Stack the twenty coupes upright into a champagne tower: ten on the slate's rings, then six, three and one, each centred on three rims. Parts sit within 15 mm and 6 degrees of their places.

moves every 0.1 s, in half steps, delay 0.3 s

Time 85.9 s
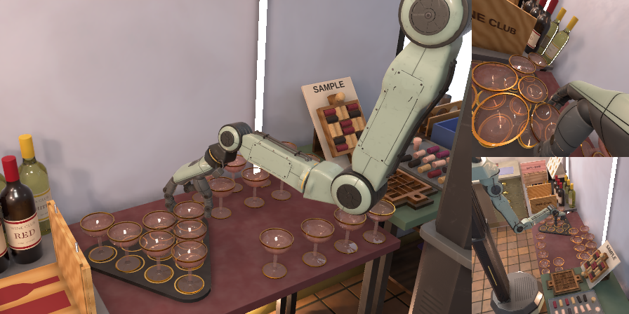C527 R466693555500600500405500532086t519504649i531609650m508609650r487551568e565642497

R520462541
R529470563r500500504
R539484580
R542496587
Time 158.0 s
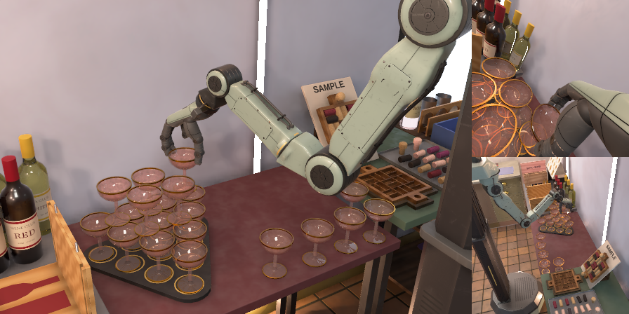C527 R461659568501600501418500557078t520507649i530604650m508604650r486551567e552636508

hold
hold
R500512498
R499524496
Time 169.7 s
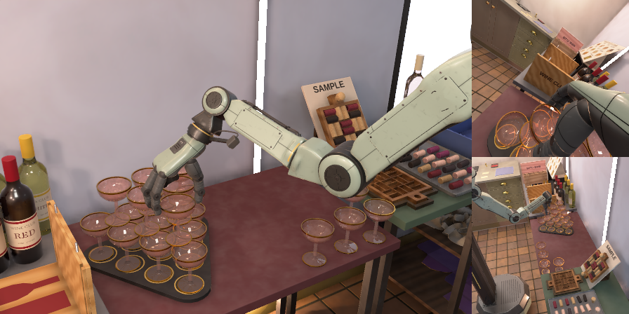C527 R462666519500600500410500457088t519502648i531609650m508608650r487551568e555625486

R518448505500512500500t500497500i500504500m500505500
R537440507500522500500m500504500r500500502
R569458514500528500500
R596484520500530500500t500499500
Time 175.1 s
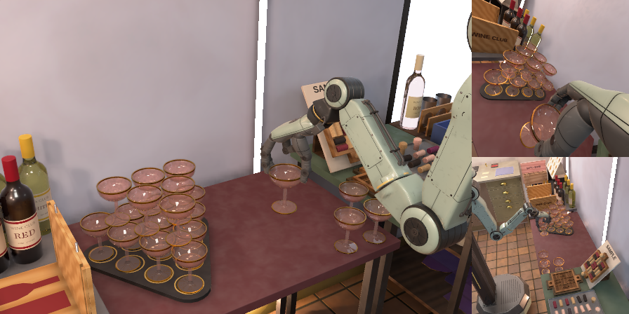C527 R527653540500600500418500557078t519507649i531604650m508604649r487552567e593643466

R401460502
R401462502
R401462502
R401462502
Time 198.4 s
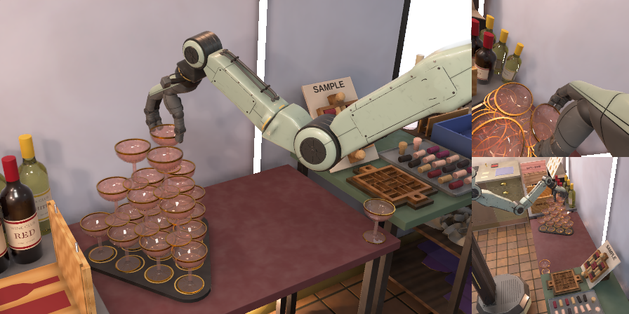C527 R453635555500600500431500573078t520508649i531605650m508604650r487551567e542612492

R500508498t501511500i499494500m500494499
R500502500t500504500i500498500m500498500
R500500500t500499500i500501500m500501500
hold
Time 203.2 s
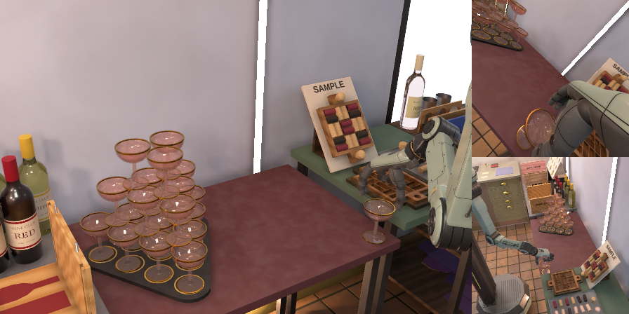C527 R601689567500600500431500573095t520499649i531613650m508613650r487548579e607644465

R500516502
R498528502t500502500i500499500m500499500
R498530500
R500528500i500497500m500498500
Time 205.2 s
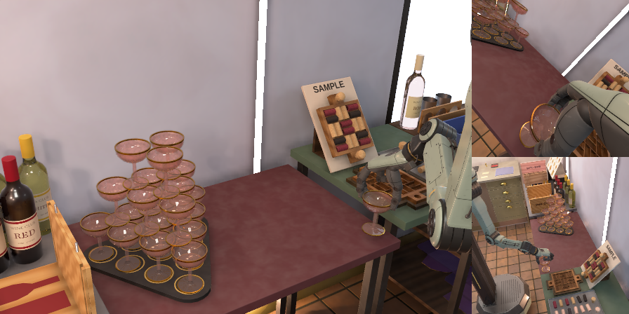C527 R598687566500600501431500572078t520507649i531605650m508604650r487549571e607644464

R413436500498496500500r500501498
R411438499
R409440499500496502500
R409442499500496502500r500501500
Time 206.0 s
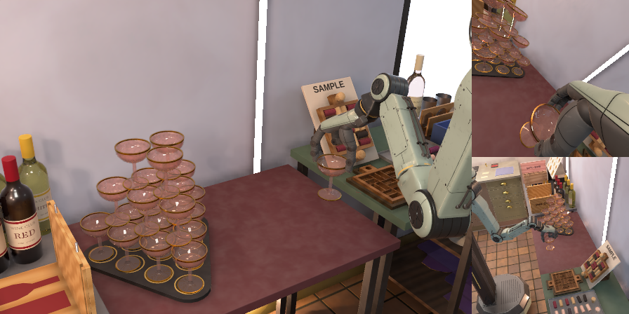C527 R561658566500600500427500569078t519507649i531605650m508604650r487551568e600642473

R406442492
R408444491502496500500
R409446489500496500500
R409444487500496502500
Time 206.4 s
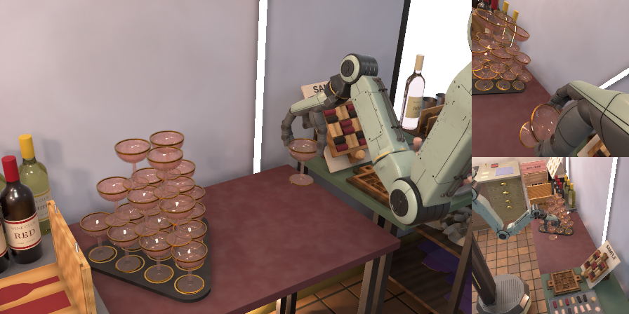C527 R540646565500600500426500567078t519507649i531605650m508604650r487551568e592639482

R409444485500496502500
R410444483
R410442483500496500500
R410444481
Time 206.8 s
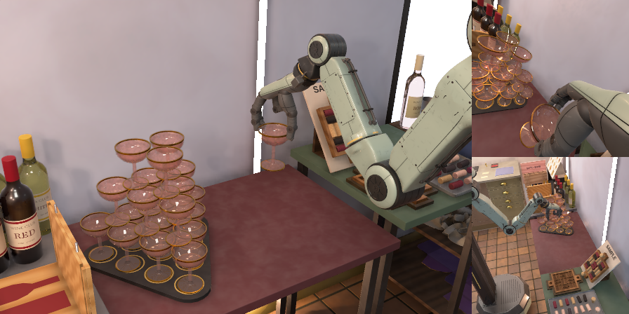C527 R520634562500600500424500565078t519507649i531605650m508604650r487551568e581634490

R410444479502496502500
R411444475502496502500
R413444473500496502500
R411444473500496502500
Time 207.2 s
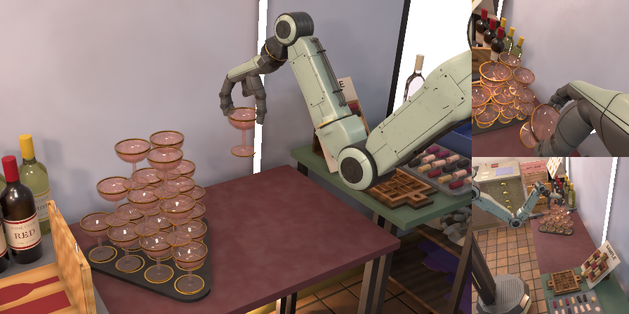C527 R500622558501600500422501563078t519507649i531605650m508604650r487551568e567626496

R411446473
R409448473500496500500
R407452472
R405460470502496502500
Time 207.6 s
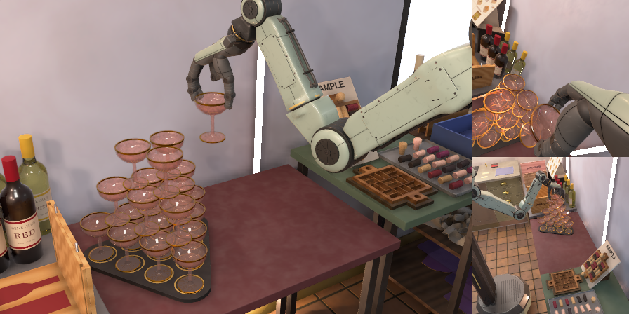C527 R480610552500600500421500561078t519507649i531605650m508604650r487551568e552616498

R405472470502496502500
R419498474
R436522479500498502500
R463534489500496502500
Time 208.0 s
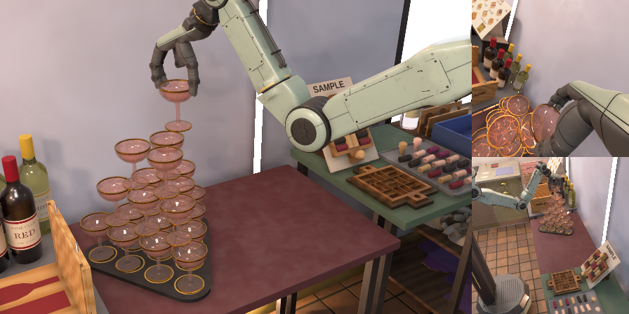C527 R459600545501600500419501559078t519507649i531605650m508604650r487551568e538604497

R488530498
R500518500
hold
R502500500
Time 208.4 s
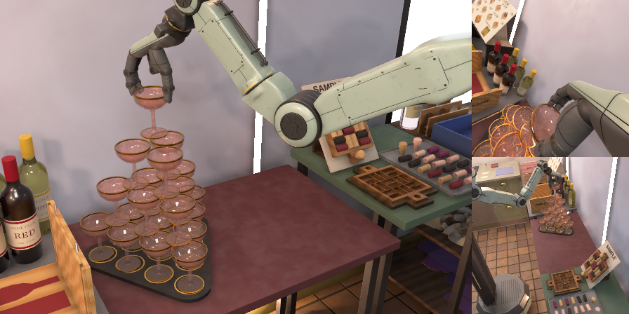C527 R447605542501600500418501557078t519507649i531605650m508604650r487551568e531600494

hold
hold
hold
hold
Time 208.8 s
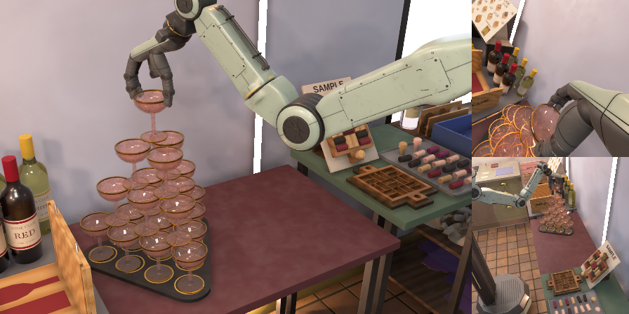C527 R447606541500600500418500557078t519507649i531605650m508604650r487551568e532601493

R502498500
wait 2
R500510500
R500520500
R500522500
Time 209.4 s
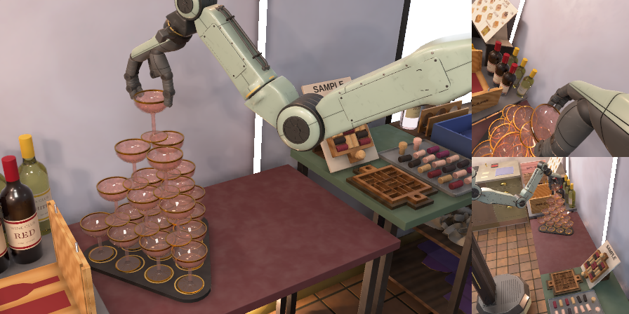C527 R447606542500600500418500557078t519507649i531605650m508604650r487551568e532601493

R502516498
R502512498
R500506500t499509500i500495500m500496500
R500502500t500503500i500498500m500499500
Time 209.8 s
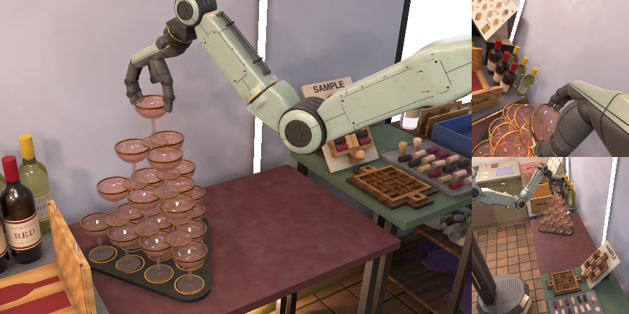C527 R447610542500600500418500557078t519507649i531605650m508604650r487551568e533603493

Rt500499500i500501500m500501500
hold
Ri500501500m500501500
Rt500499500i500501500m500501500
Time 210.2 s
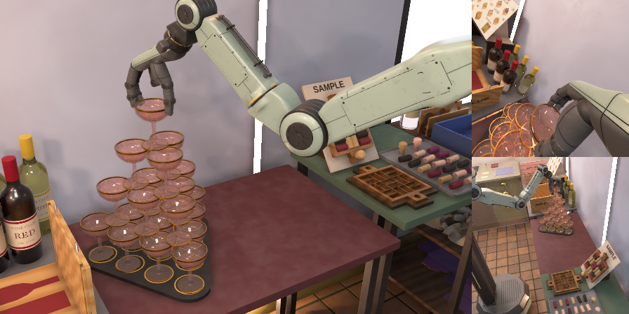C527 R447612542500600500418500557080t519506649i531605650m508605650r487551568e534604492

Rt500498500i500503500m500503500
Rm500502500
R500496500m500502500r500499502
R500486500t500495500i500504500m500505500r500499506
R500472500t500492500i500507500m500508500r500497508
R504452499i500507500m500507500r500498508
R509440495t501496500r500499505
R518442488r500500503
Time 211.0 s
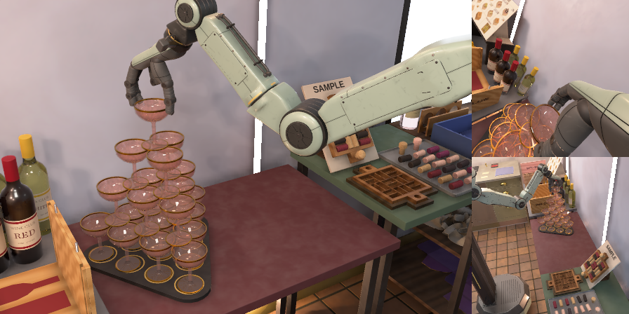C527 R447610542500600500418500557089t519503649i531610650m508610650r487550570e534604492

R527452482500500500500
R527468484r500500501
R520484487
R509494493
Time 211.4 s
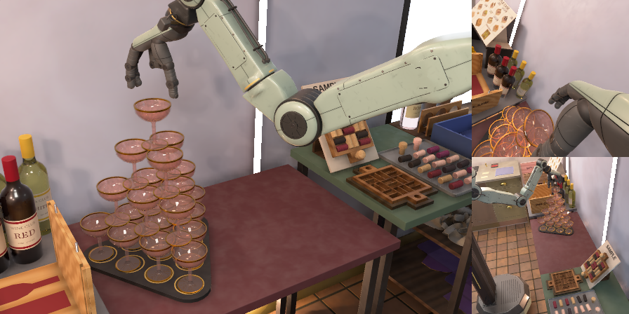C527 R449599540500600500418500557103t520495649i531617650m508617650r487548578e531599494

hold
hold
hold
hold
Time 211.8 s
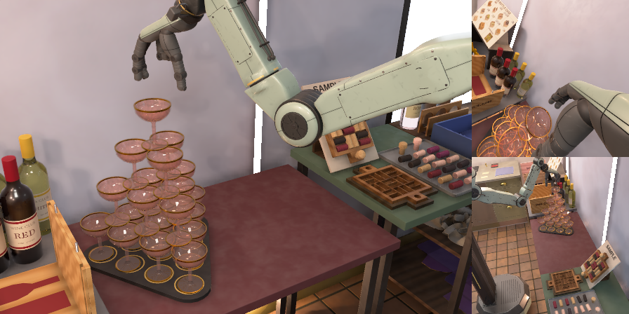C527 R453594537499600500418499557103t520495649i531617650m508617650r487548579e531600494

R502500500
hold
hold
hold
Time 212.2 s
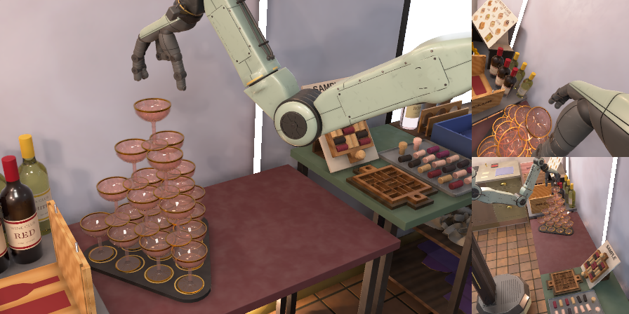C527 R453594537500600500418500557103t520495649i531617650m508617650r487548579e531599494

hold
hold
hold
hold
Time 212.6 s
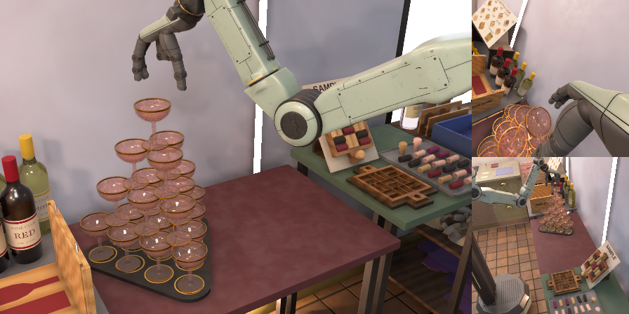C527 R453594538500600500418500557103t520495649i531617650m508617650r487548579e531599494

hold
hold
hold
hold
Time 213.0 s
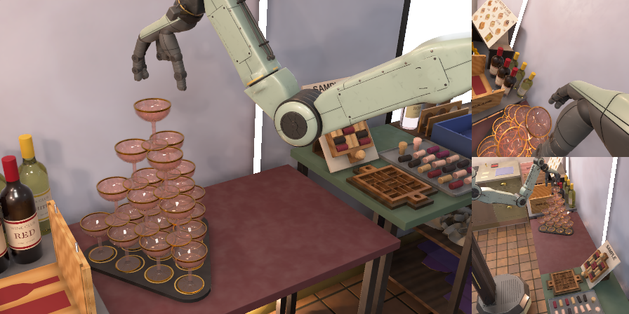C527 R453594538500600500418500557103t520495649i531617650m508617650r487548579e531599494

done
